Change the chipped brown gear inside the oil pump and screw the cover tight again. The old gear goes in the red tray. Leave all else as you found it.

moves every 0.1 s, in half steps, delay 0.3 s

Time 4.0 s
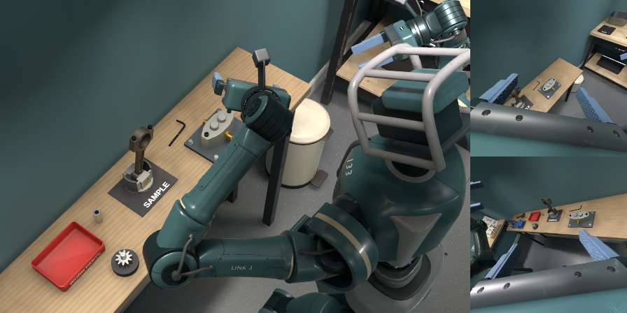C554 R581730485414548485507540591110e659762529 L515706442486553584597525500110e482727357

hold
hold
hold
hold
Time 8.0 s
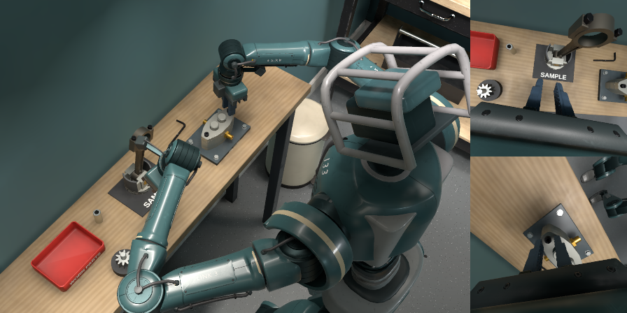C554 R512812514499600499549500413020e586765524 L467794442464588531566500575022e471757352

hold
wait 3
R500500500502452500482
R500500500502402502500
R500500500500382502500
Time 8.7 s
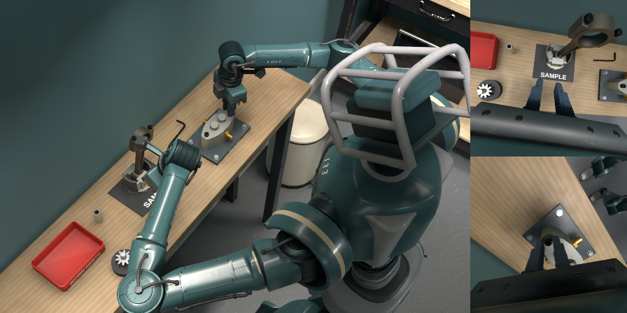C554 R512813515499600499547499412018e586766524 L467794442464588531566500575022e471757352

R500500502500380500500
R501500504500380500500
R501500504500380502500
R499500504502382502500 L500500500
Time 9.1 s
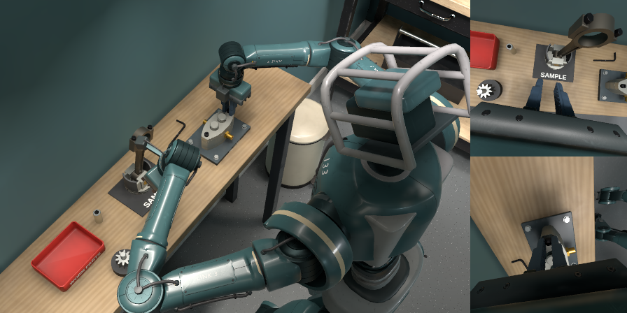C554 R512813514499600499587501451012e587764524 L467794442464588531566500575022e471757352

R499500504502382502500
R497500505502380502500
R496500503500380502500
R496500503500380502500
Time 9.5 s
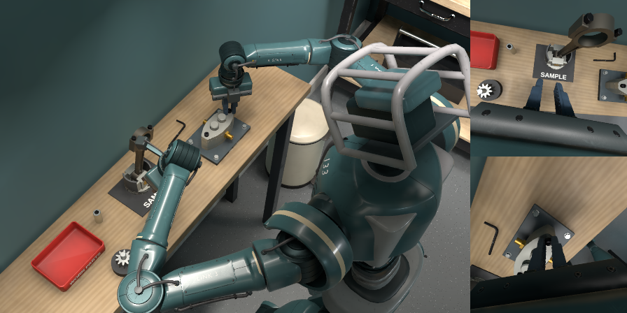C554 R512813514499600499594501535012e587762525 L467793442464588531566500575022e471757352

R494500503500380502500
R494500501500380502500
R494500501501380504500
R494500499501380504500
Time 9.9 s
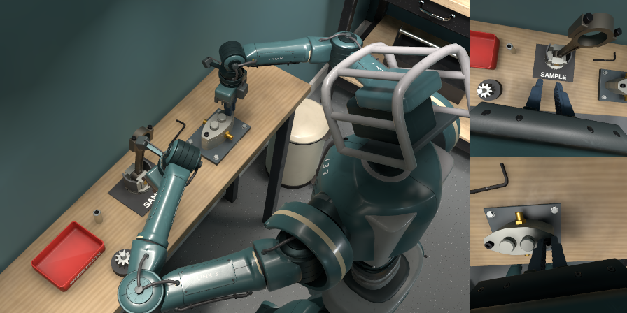C554 R513813515500600499533501594012e587761525 L467793442464588531566500575022e471757352

R494500499500380502500
R496500499500380502500
R495500497498380502500
R495500497498380500500
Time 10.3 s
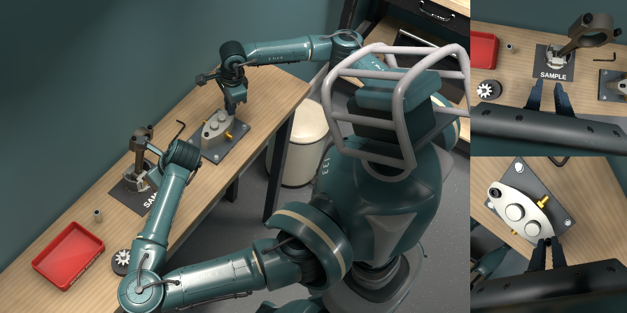C554 R513813515499600499449500586012e587759526 L467793442464588531566500575022e471757352

R497500496500380500500
R497500496500380502500
R497500496500378500500
R499500496500380500500
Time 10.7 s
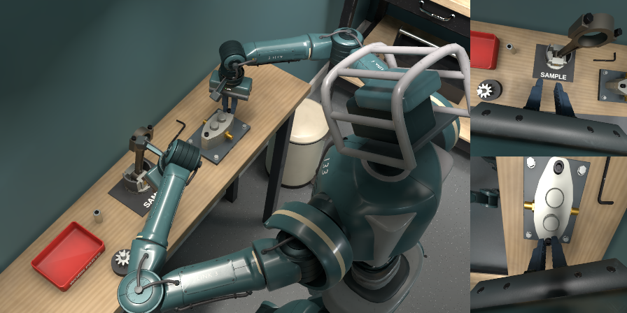C554 R512813515499600499401499515012e587758526 L467793442464588531566500575022e471757352

R499500496500380500500
R502500498500380500500
R502500498500388500500
R502500498500428500500
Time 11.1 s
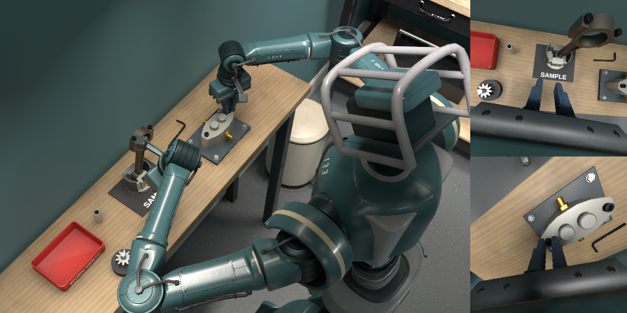C554 R512813515499600500425499434012e587757526 L467793442464588531566500575022e471757352

hold
R502500500500496498500
hold
hold
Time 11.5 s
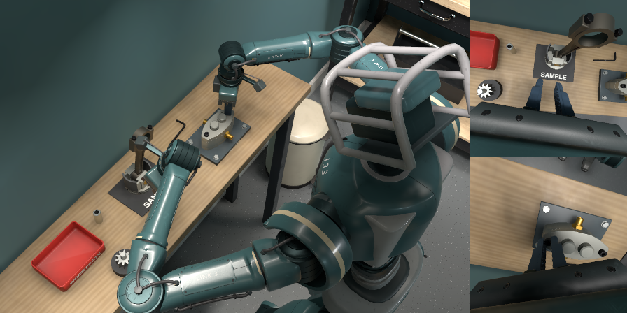C554 R512813515498600499490499400012e587756526 L467794442465588531566500575022e471757352

R502500500500550500510
R502500500500598500506
R502500500498620500500
R500500500498620500500
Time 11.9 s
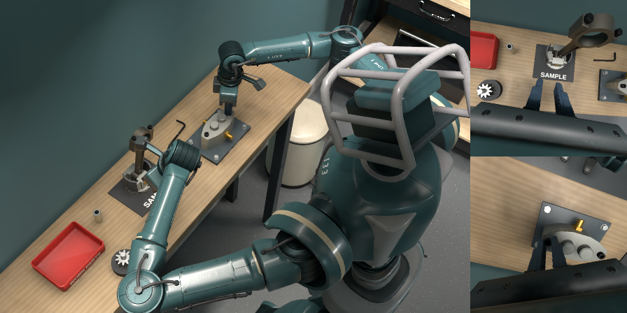C554 R512813515499600499491499400012e586756526 L467794442465588531566500575022e471757352

R500500500500618498500
R500500500500618498500
R500500500500620500500
R500500500500620500500
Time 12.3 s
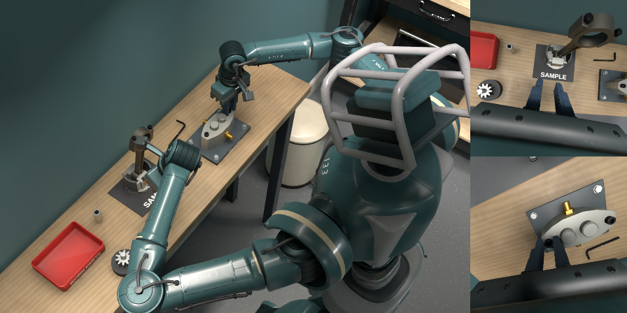C554 R512813515498600499423498436018e587757526 L467793442465588531566500575022e471757352

R500500500498620500500
R500500500498620500500
R500500500500620500500
R500500500500620500500
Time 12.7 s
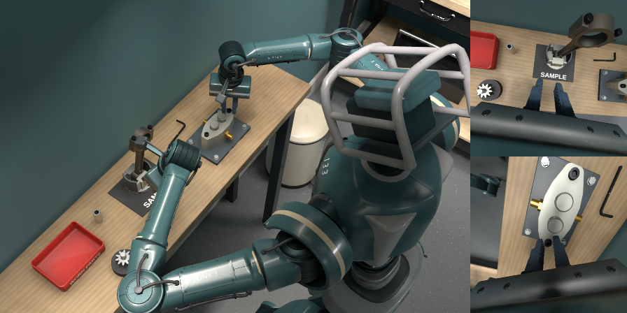C554 R512813515499600499402499518018e587758526 L467793442464588531566500575022e471757352

R500500498500622500500
R500500500500620498500
R500500500498618498500
R500500500500620500500
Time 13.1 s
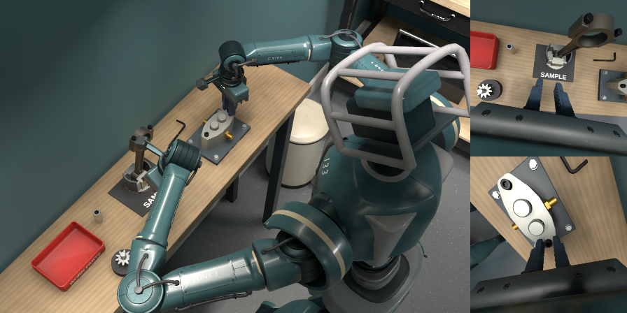C554 R512813515499600499451500587018e587760525 L467793442464588531566500575022e471757352

R500500500500620500500
R500500500500620500500
R500500500500620500500
R500502500500620498500
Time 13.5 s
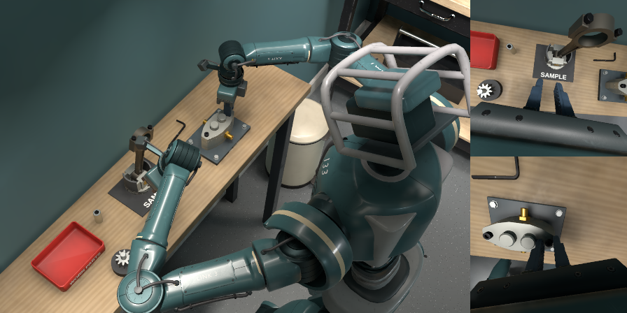C554 R512813515499600499536501593018e587761525 L467793442465588531566500575022e471757352

R500502500498622498500
R500500500500620500500
R500500500500620500500
R500500498500618500500
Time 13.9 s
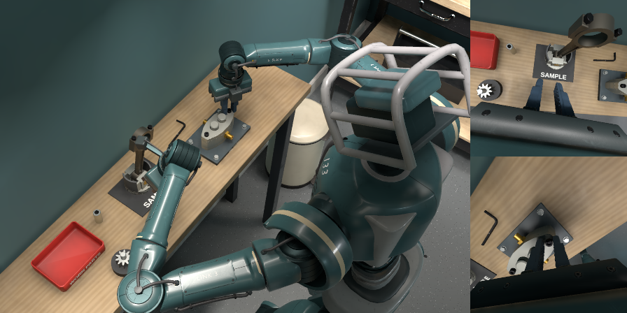C554 R512813515499600499595501532018e587763525 L467793442464588531566500575022e471757352

R500500500500620498500e502502500
R500500500500604498482
R500500500500522500500
R500500500500434502500
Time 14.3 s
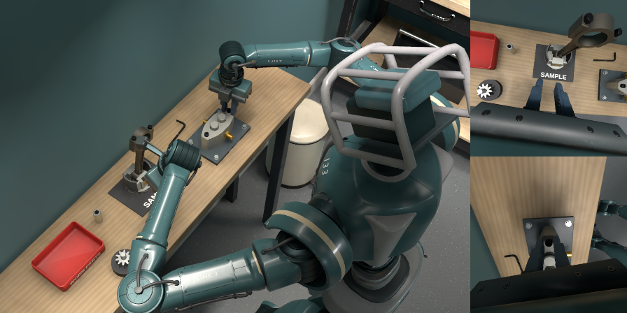C554 R512813515499600499585501448018e587765524 L467793442464588531566500575022e471757352

R500498500500388502500
R500498500500380500500
R500498500500380500500
R498498500500380502500
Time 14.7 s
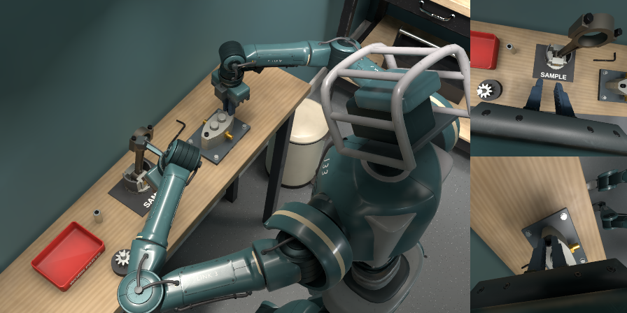C554 R512813515499600499573500432012e587764525 L467793442464588531566500575022e471757352

R498498500500380502500
R498498500500380502500
R498498500502380502500
R498498500500380502500
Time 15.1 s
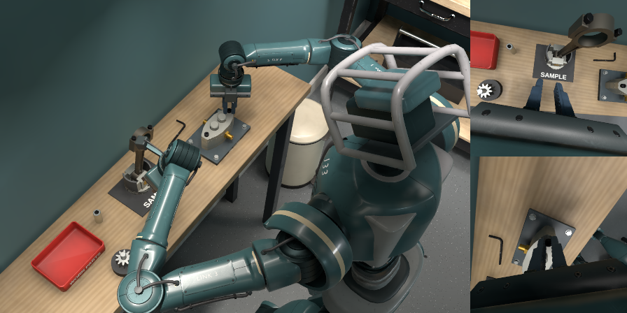C554 R512813515499600499599501514012e587762525 L467793442464588531566500575022e471757352

R498498500500380502500
R498498500500382502500
R498498500500380502500
R498498500500380502500
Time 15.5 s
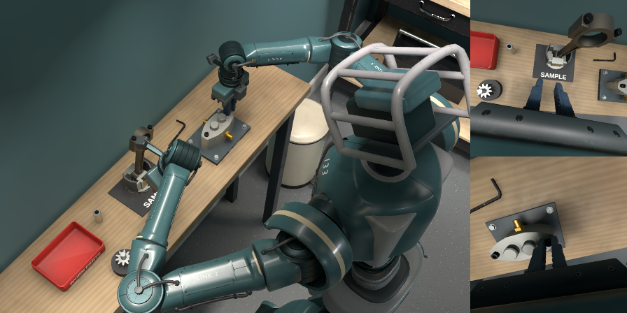C554 R512813515499600499552501585012e587761525 L467793442464588531566500575022e471757352

R498498500500380502500
R498498498500380502500
R498498498500378502500
R498498498500378502500
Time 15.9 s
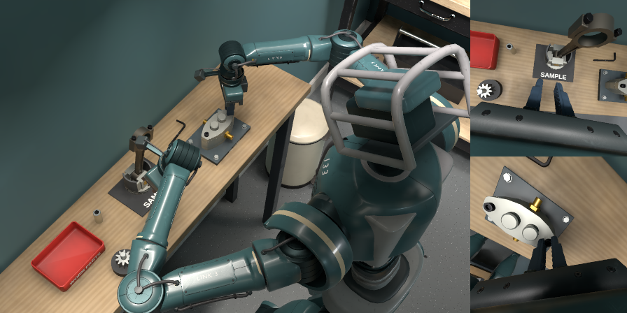C554 R512813515499600499468501595012e587759525 L467793442464588531566500575022e471757352

R498498498500378502500
R498498498500380500500
R498498498500380500500
R498498498500382502500
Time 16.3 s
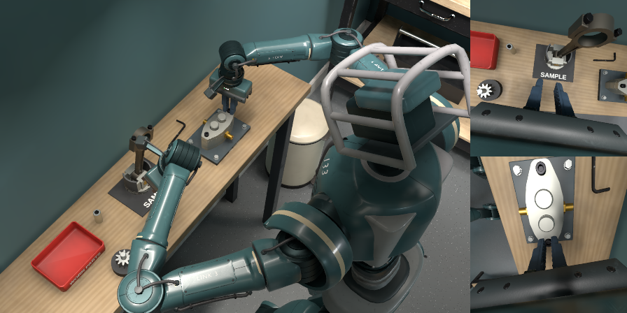C554 R512813515499600499407499536012e587758526 L467793442464588531566500575022e471757352

R500498498500378502500
R500498498500380502500
R500498500500378500500
R500498500500388500500
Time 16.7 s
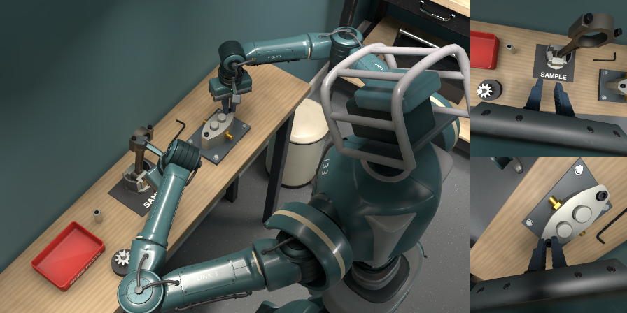C554 R512813515499600499413499451012e587757526 L467793442464588531566500575022e471757352

R500498500500428500500
hold
hold
hold
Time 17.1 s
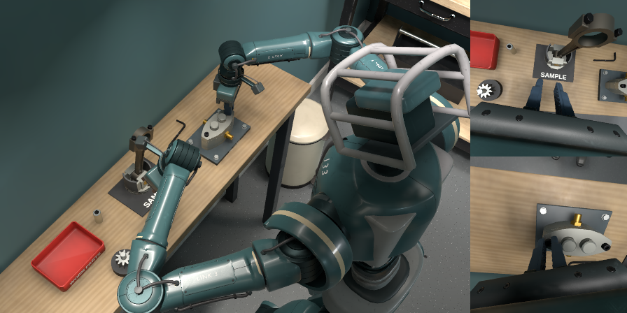C554 R512813515499600499481499402012e587756526 L467793442464588531566500575022e471757352

hold
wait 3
R500498500500548500510
R500498500500596500506
R502498500500618500500
